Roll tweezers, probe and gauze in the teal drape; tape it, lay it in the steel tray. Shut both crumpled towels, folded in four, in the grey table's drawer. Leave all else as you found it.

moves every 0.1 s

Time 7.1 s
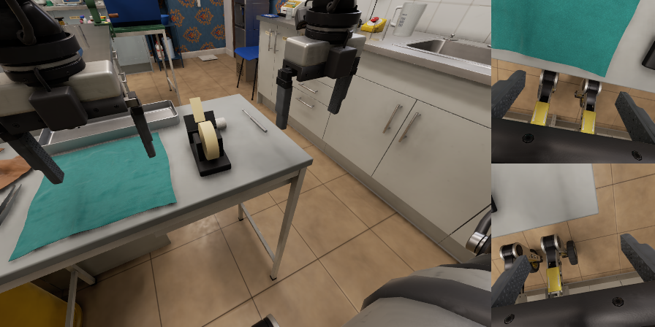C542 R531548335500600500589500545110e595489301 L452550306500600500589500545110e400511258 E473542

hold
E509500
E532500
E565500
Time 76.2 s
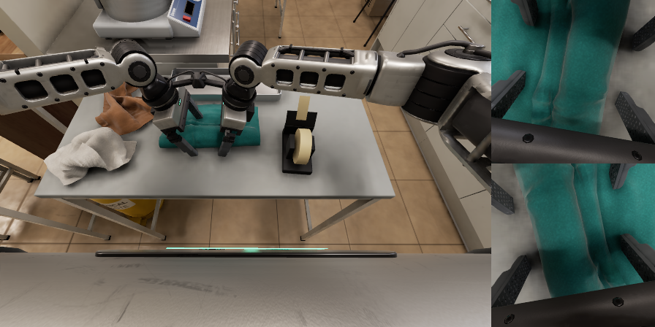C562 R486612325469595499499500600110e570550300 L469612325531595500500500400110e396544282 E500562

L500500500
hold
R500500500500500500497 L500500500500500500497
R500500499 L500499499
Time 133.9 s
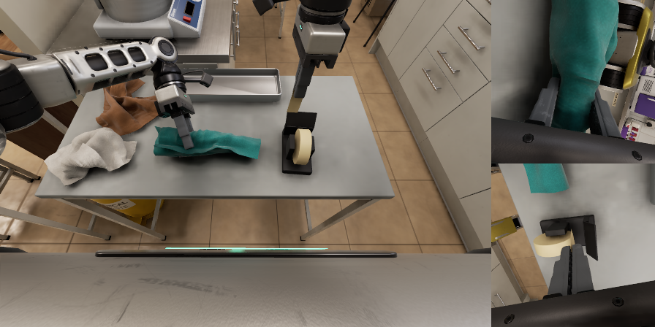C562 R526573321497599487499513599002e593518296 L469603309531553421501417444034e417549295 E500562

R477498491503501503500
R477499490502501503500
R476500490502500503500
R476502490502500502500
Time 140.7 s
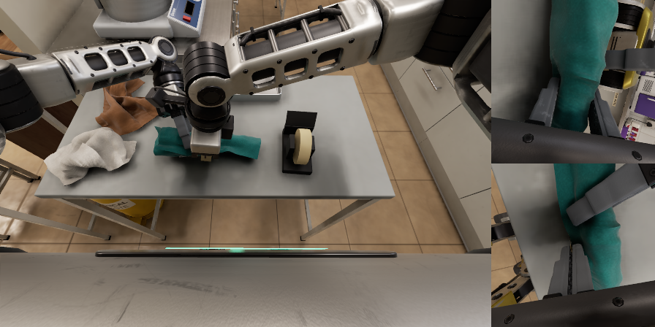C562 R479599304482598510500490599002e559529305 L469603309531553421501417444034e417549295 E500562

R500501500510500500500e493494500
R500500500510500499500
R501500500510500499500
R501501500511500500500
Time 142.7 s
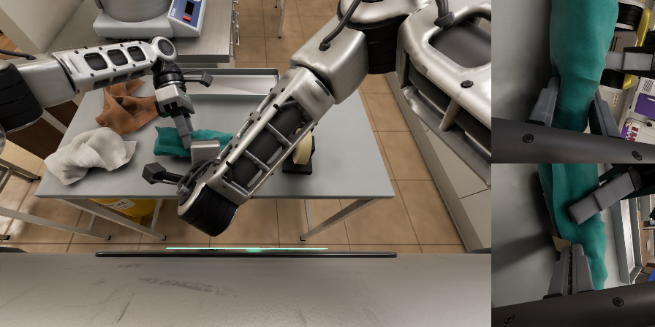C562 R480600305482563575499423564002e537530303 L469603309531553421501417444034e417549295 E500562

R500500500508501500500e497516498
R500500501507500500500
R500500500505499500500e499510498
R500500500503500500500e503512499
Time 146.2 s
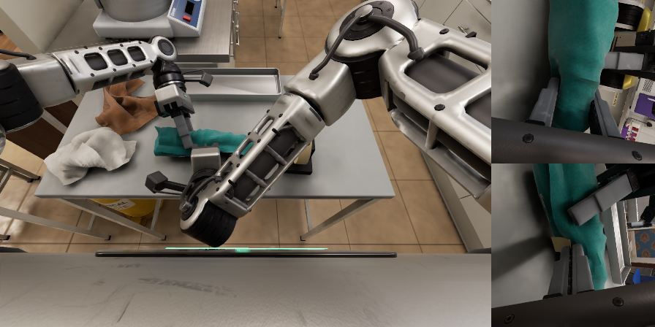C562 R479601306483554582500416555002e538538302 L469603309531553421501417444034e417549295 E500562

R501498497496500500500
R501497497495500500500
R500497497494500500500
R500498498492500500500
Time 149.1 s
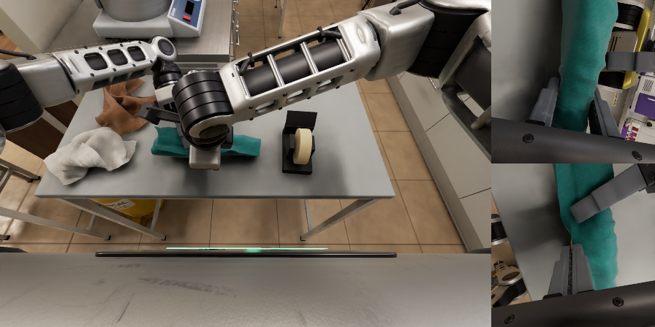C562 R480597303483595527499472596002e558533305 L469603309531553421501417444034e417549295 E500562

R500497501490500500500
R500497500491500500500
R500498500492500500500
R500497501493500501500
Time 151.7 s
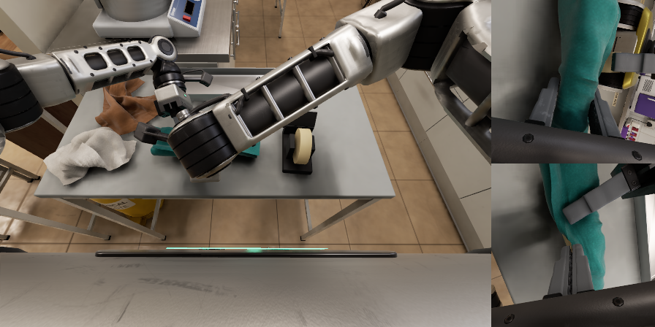C562 R480595304482583553500446584002e552530305 L469603309531553421501417444034e417549295 E500562

R500501501511500500500
R500501501510501500500
R500500501509500500500
R500500500508500500500
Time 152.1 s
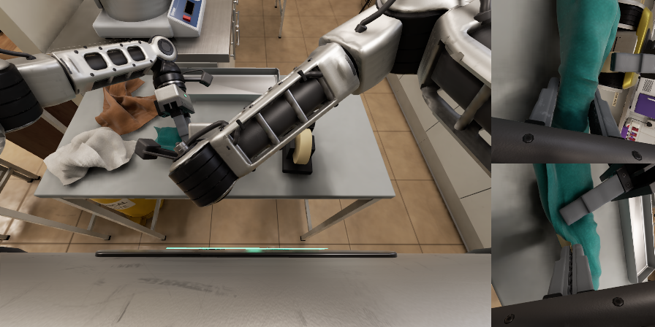C562 R480595305482574565500434575002e548531305 L469603309531553421501417444034e417549295 E500562

R500500500506500500500
R500501500503500500500
R500501500502500499500
R500500500
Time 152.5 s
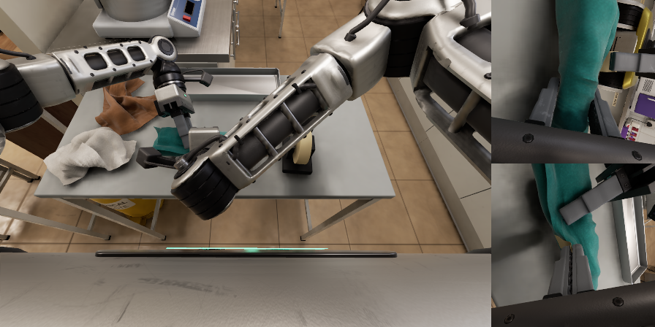C562 R480596305483570570500429571002e545532304 L469603309531553421501417444034e417549295 E500562

R500500500500500500500
hold
hold
R500500501501500500500
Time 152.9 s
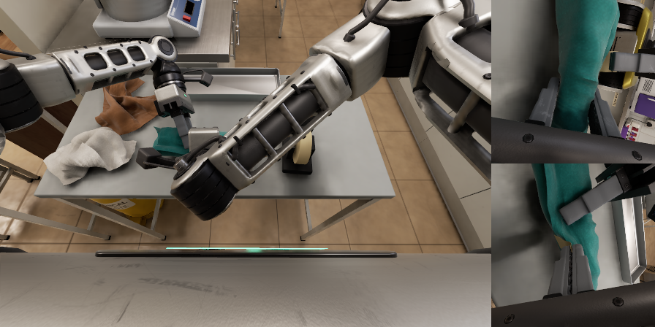C562 R480596305483570569500429571002e545532304 L469603309531553421501417444034e417549295 E500562

R500501502502500500500
R500502502503500500500
R500502503503500500500
R500502504504500500500
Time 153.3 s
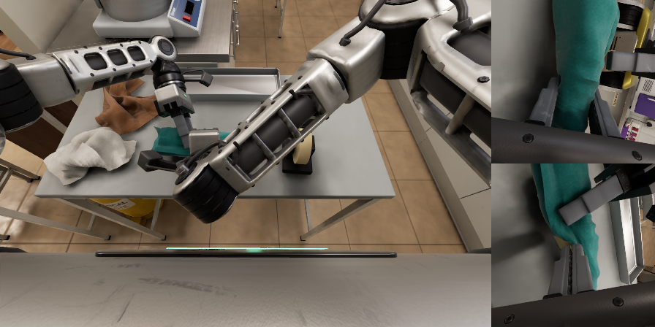C562 R480596306483567572500427568002e544532304 L469603309531553421501417444034e417549295 E500562

R500502504504500500500
R500501503503500500500
R500501502502500500500
hold
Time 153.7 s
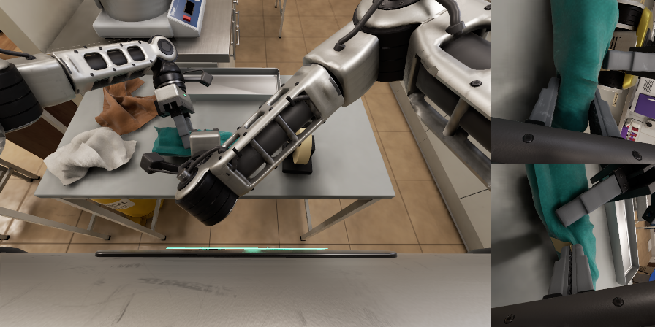C562 R480597307483564575500424565002e543533304 L469603309531553421501417444034e417549295 E500562

hold
hold
hold
R500500501
R499501501
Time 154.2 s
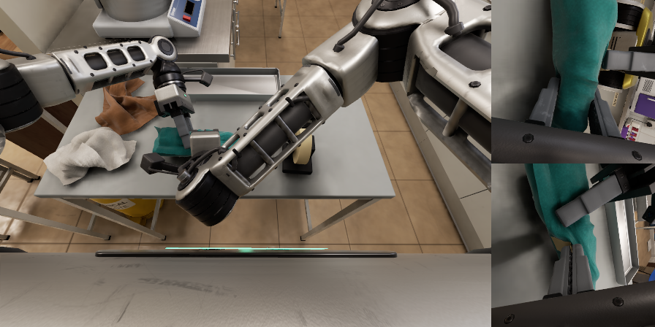C562 R480597307483564575500424565002e543533304 L469603309531553421501417444034e417549295 E500562

hold
R500501501
R500501502
hold
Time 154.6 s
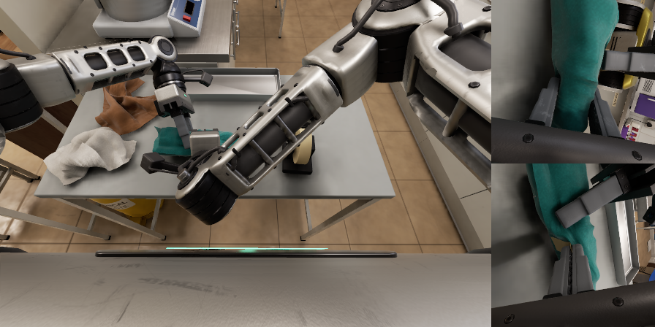C562 R479598308482564575500424565002e543533304 L469603309531554421501417444034e417549295 E500562

R500501502
hold
R500501501
R500501501
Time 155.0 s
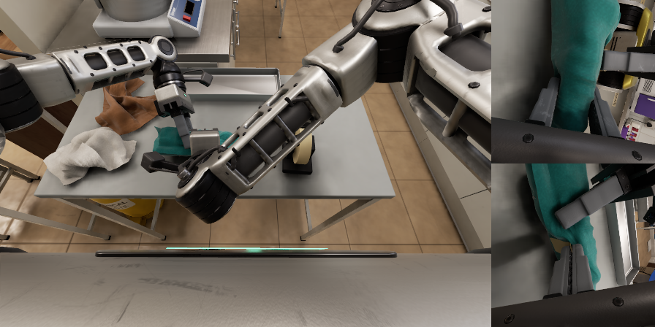C562 R479598308482564575500424565002e543533304 L469603310531554421501417444034e417549295 E500562

R500501502
hold
R500501501
R500501502
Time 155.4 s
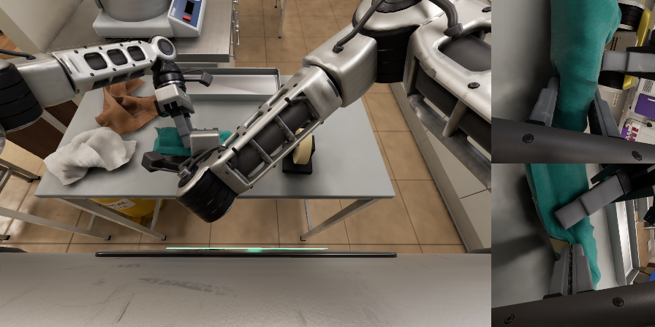C562 R479598309483564575500424565002e544533304 L469603310531554421501417444033e417549295 E500562

R500502502
hold
R500502501
R500502502e499498500
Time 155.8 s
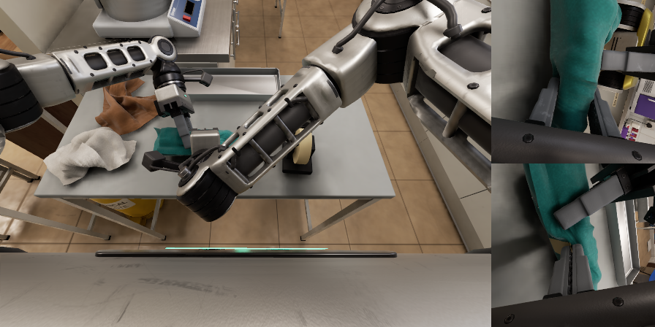C562 R479598309483564575500424565002e544534304 L469603310531554422501417444034e417549295 E500562

Re499498500
R499502502
hold
R500499500 L500500500500500500500
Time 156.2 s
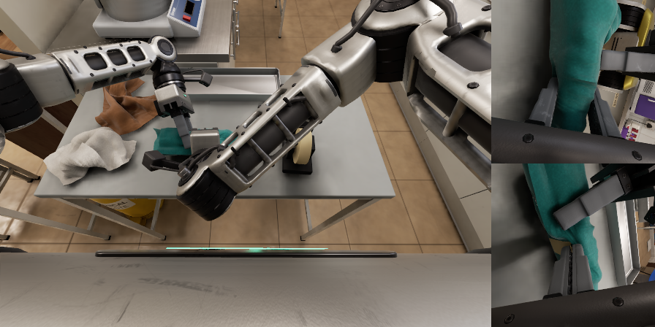C562 R479599309483564575500424565002e543533304 L469603310531554422502417444034e417549295 E500562

R500499499
R500500500
hold
hold
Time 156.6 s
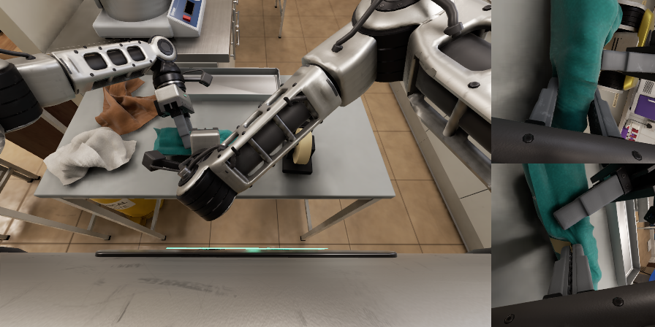C562 R479599309483564575500424565002e543533304 L469603310531554422502417444033e417549295 E500562

hold
R500499500501500501517
R500499501
R500498502
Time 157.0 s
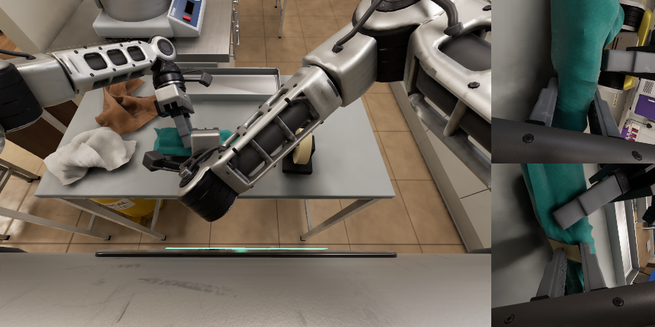C562 R479598309482563576500423564019e544533304 L469603310531554422502417444033e417549295 E500562

R500497503
R500497502
R500498501
hold
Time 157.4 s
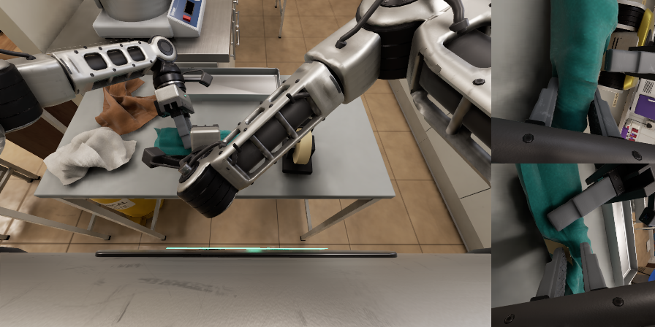C562 R479597310482563576500423564019e544532304 L469603310531554422502417444033e417549295 E500562

hold
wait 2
R500499500
R500499501499500500500
R500499501498500500500
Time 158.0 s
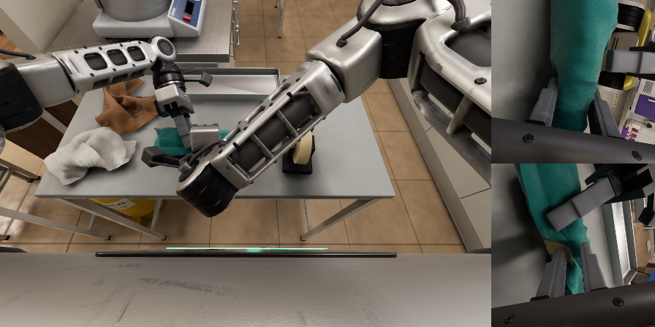C562 R479597310482563575500423564019e544532304 L469603310531554422502417444033e417549295 E500562

R500498501498500500500
R500498501497500499500
R500498501497500499500
R500498502497500500500
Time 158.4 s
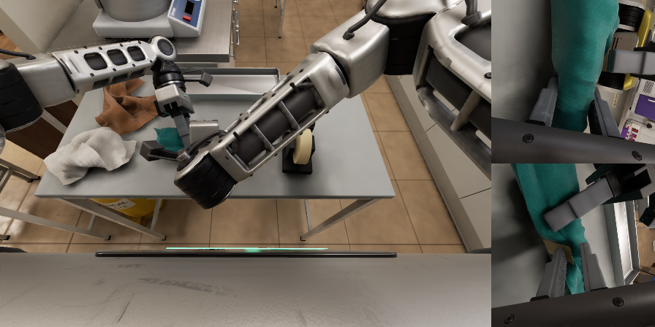C562 R479596311483567572500426568019e546531304 L469603310531554422502417444033e417549295 E500562

R500498502496500500500
R500498502495500500500
R501499502494500500500
R501500502493500500500
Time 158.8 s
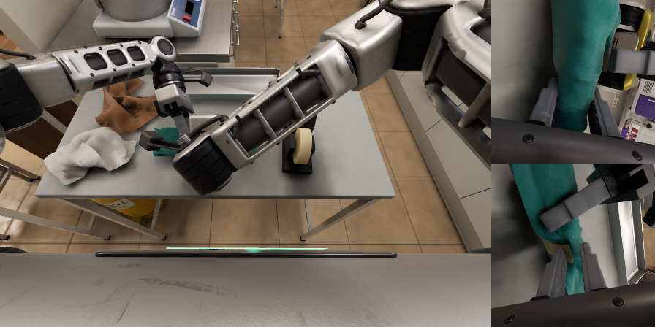C562 R479595312483572567500432573019e549530305 L469603310531554422502417444033e417549295 E500562

R500500502494500500500
R499499502494500500500
R500499502494501500500
R500500502494500500500
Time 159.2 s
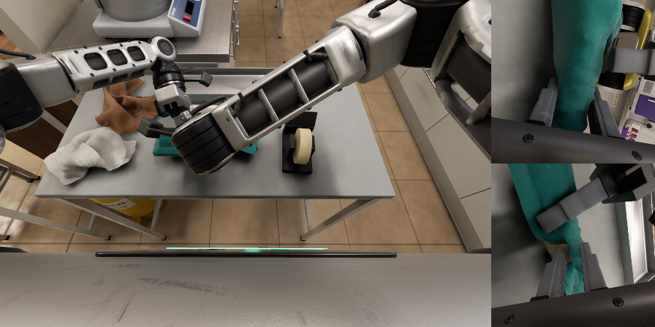C562 R479595312483578560500439580019e552529305 L469603310531554422502417444033e417549295 E500562

R500500501493500500500
R500500501493500500500
R500500502494500500500
R500500502494500500500
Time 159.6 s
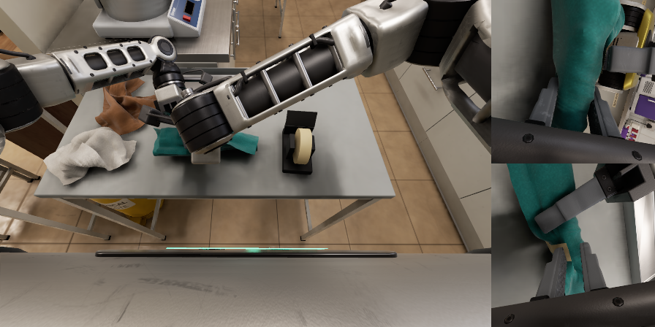C562 R479595313483584551500448585019e555529305 L469603310531554422502417444033e417549295 E500562

R500500502494500500500
R500500501495500500500
R500500501496500500500
R500500501496500500500
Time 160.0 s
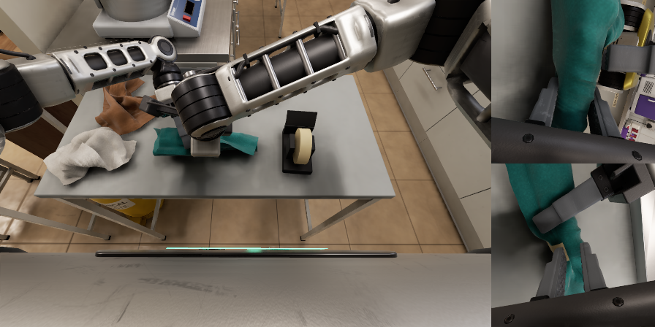C562 R479595314483588544500455589019e556529305 L469603310531554422502417444033e417549295 E500562

hold
R500500500499500500500
hold
hold
hold
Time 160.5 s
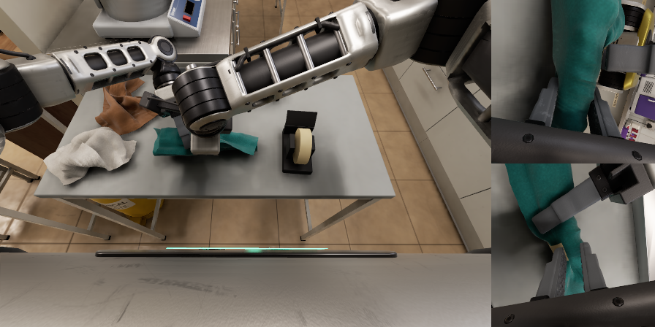C562 R479595314483589542500457590019e557529305 L469603310531554422502417444033e417549295 E500562

R500501500
R500501501
R500501501
hold
R500501500
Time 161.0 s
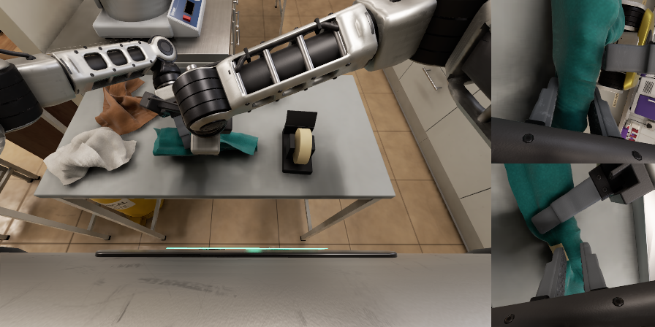C562 R479595314483589542500457590019e557529305 L469603310531554422502417444033e417549295 E500562

R500502501
hold
hold
R500502501
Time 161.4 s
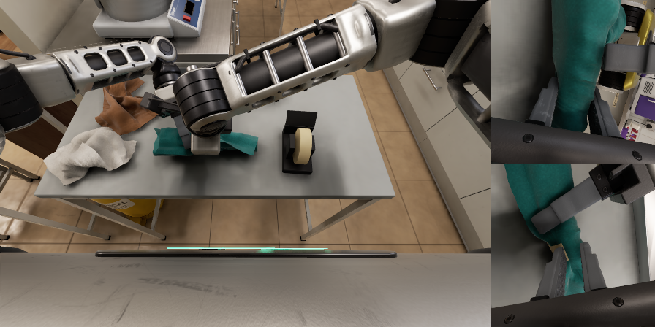C562 R479596314483589542500457590019e557529305 L469603310531554422502417444034e417549295 E500562

hold
R500500500 L500500500500500500500
hold
hold
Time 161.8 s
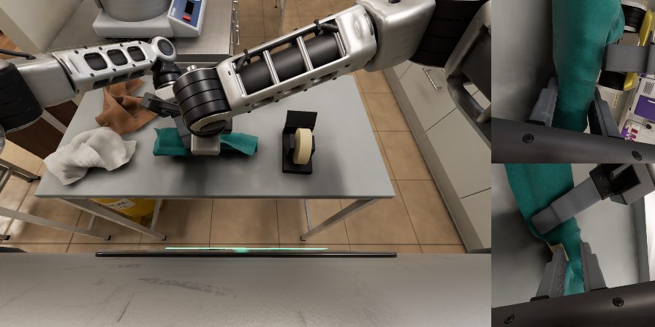C562 R479596314483589542500457590019e557529305 L469603310531554422503417444033e417549295 E500562

hold
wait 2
R500499500499500501540
R501497499497500501540
R502495497495499501540
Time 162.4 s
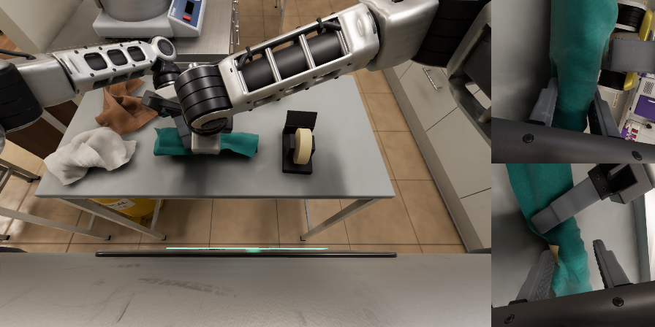C562 R479595314482590540500459591059e558529305 L469603310531554422503417444033e417549295 E500562

R503493497493499502521
R503494497492499503500
R502496497491499502500
R501498497491500502500
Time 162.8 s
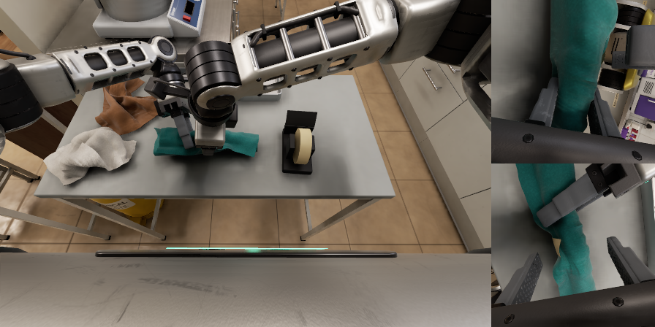C562 R480593312479593529500470595080e562529305 L469603310531554422503417444033e417549295 E500562

R502500499491500502500
R502500500491499501500
R501500500491500501500
R500500500491500501500
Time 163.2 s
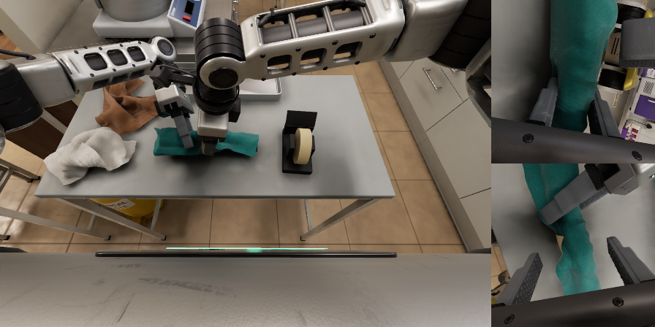C562 R481593312477596516500484599080e565530305 L469603310531554422503417444033e417549295 E500562

R501500501492500501500
R500500501495500501500
R500500500497500501500
R500500500
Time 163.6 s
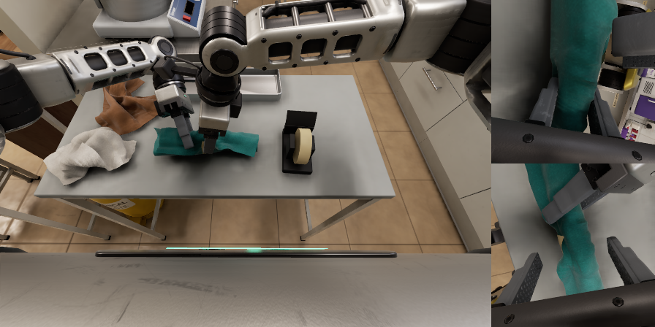C562 R481593312475597507500493600080e566532305 L469603310531554422503417444033e417549295 E500562

R500500500499500500500
hold
hold
hold
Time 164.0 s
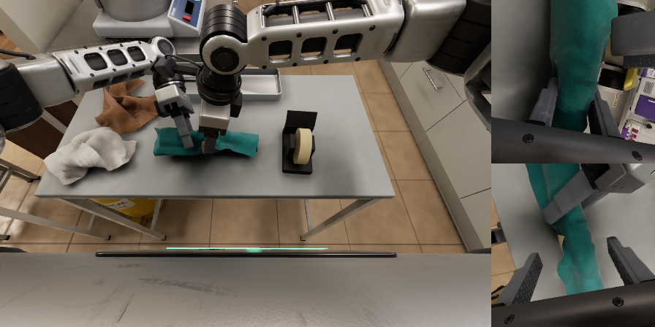C562 R481593312475597506500494600080e566532305 L469603310531554422503417444033e417549295 E500562

R500502500
R499504500
R499507501498500500500
R499509501497500500500
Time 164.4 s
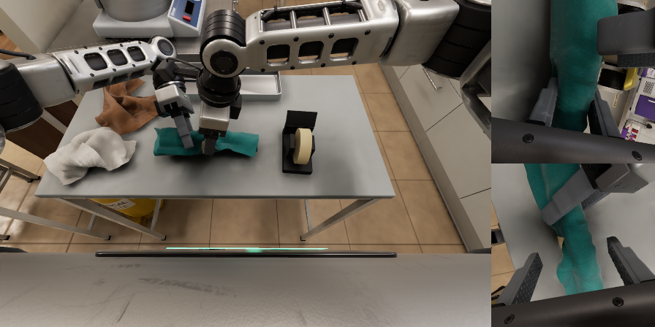C562 R481595313475597504500496600080e566533305 L469603310531554422503417444033e417549295 E500562

R498510500498500500500
R498511500498500500500
R498511500497500500500
R498511500497500500500
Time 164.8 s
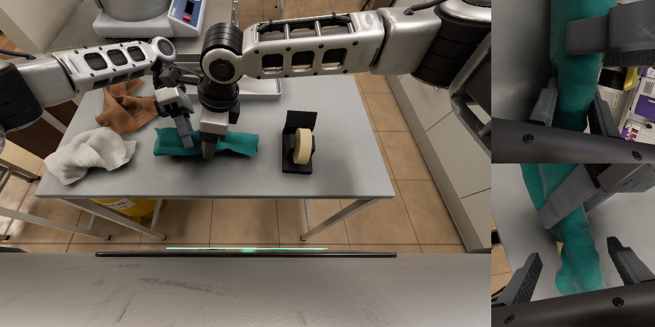C562 R480600313476597500500499600080e565536304 L469603310531554422503417444033e417549295 E500562

R497510501498500500500
R497510500498500500500
R497510500498500500500
R498510501
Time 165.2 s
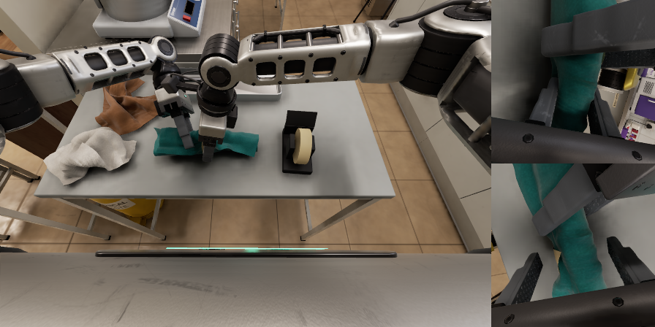C562 R479604313476597497500503600080e563539304 L469603310531554422503417444033e417549295 E500562

R498507501499500500500e496501500
R499504500
hold
R500501500
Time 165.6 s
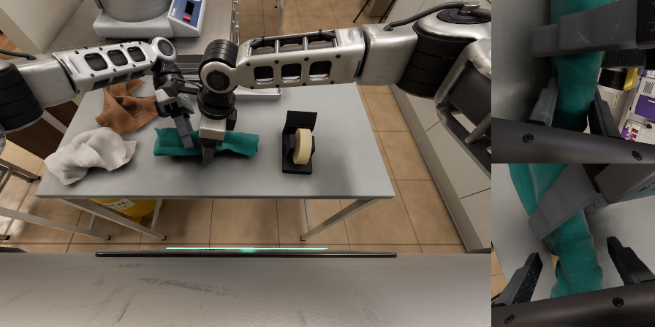C562 R478606313476597497500503600080e562540304 L469604310531554422503417444033e417549295 E500562

hold
hold
R500500500500500500497
hold
R500500500500500500497
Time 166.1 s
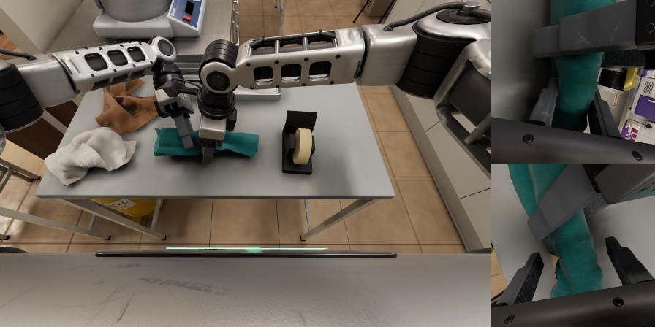C562 R478606313476597497500503600077e562540304 L469604310531554422503417444033e417549295 E500562

hold
R500499500500500500497
hold
R500500500500500500497
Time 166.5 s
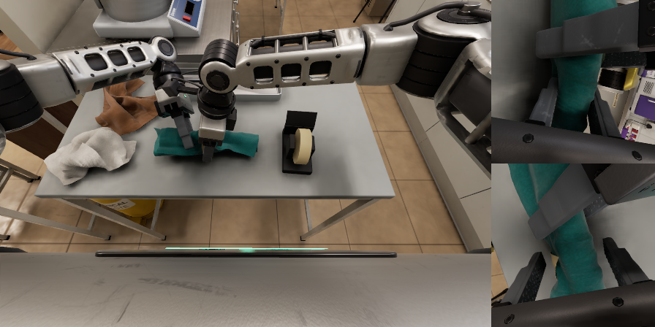C562 R478606313476597497500503600068e562540304 L469603310531554422503417444033e417549295 E500562

hold
R500500500500500500497
hold
R500500500500500500497
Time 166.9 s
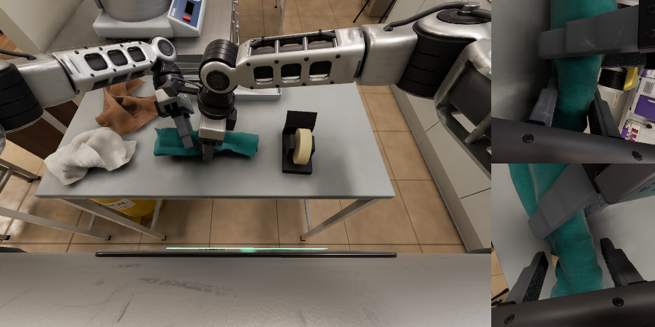C562 R478606313476597497500503600062e562540304 L469603310531554422503417444033e417549295 E500562

hold
R500500500500500500497
hold
R500500500500500500497
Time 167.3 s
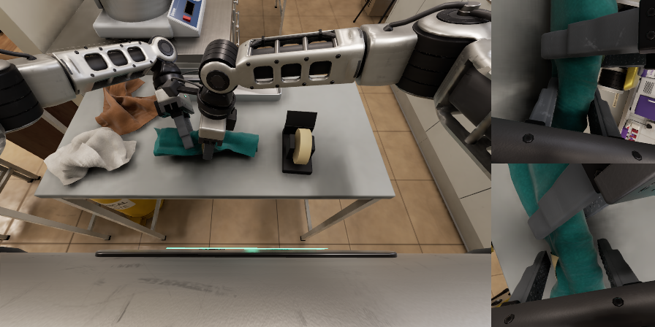C562 R478606313476597497500503600056e562540304 L469603310531554422503417444033e417549295 E500562

hold
R500500500500500500497
hold
R500500500500500500497
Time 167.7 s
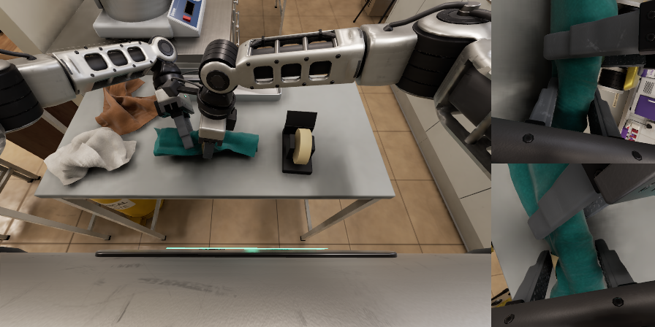C562 R478606313476597497500503600050e562540304 L469603310531554422503417444033e417549295 E500562

hold
R500500500500500500497
hold
R500500500500500500497
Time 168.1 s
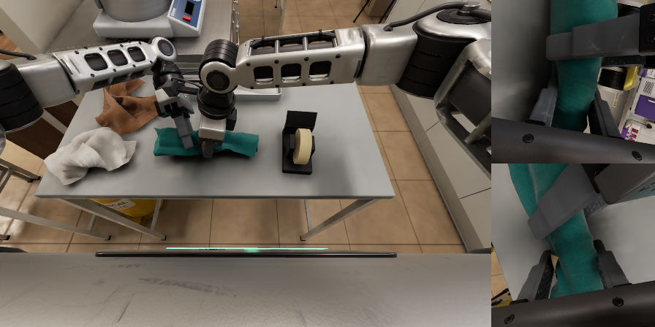C562 R478606313476597497500503600044e562540304 L469603310531554422503417444033e417549295 E500562

hold
R500500500500500500497
hold
R500500500500500500497
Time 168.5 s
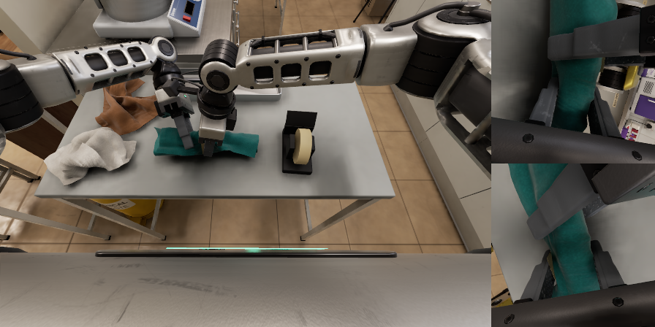C562 R478606313476597497500503600038e562540304 L469603310531554422502417444033e417549295 E500562

hold
R500500500500500500497
hold
R500500499500500500497
